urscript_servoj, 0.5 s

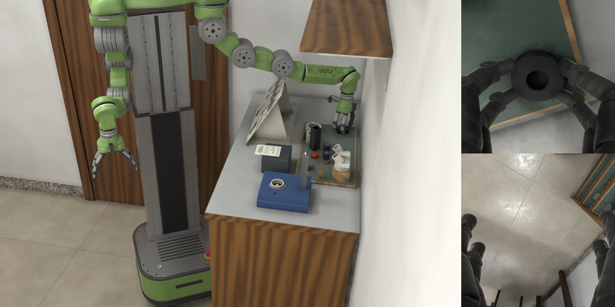R joints 14 -39 71 85 110 159 6, 372 -268 124, 0 0 -100, 0 100 0, 126, tips 18 -74 147, 18 74 147, -18 74 147, -18 -74 147. L joints 77 46 14 23 150 99 18, 213 769 29, 0 0 -100, -58 81 0, 42, tips 19 28 146, 18 -30 146, -18 -28 146, -18 27 146. Torso joints 838. Base. Camera 1933 -293 1155, -80 24 -54, 30 95 -1
servoj([0.2434, -0.6881, 1.2355, 1.4912, 1.9205, 2.7822, 0.1056]) # right
rq_move(0) # right
set_thumb([0.018, -0.074, 0.147]) # right
set_index([0.018, 0.074, 0.147]) # right
set_middle([-0.018, 0.074, 0.147]) # right
set_ring([-0.018, -0.074, 0.147]) # right
servoj([1.3444, 0.8075, 0.2459, 0.3932, 2.6131, 1.7321, 0.3160]) # left
rq_move(171) # left
set_thumb([0.019, 0.028, 0.146]) # left
set_index([0.018, -0.030, 0.146]) # left
set_middle([-0.018, -0.028, 0.146]) # left
set_ring([-0.018, 0.027, 0.146]) # left
set_torso([0.838])
set_base([0.000, 0.000, 0.0000])

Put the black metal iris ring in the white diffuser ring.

servoj([0.2443, -0.6879, 1.2350, 1.4913, 1.9211, 2.7818, 0.1051]) # right
servoj([1.3444, 0.7606, 0.3174, 0.4139, 2.5857, 1.7928, 0.2887]) # left
rq_move(201) # left
set_thumb([0.019, 0.013, 0.141]) # left
set_index([0.018, -0.007, 0.139]) # left
set_middle([-0.018, -0.004, 0.139]) # left
set_ring([-0.018, 0.005, 0.138]) # left
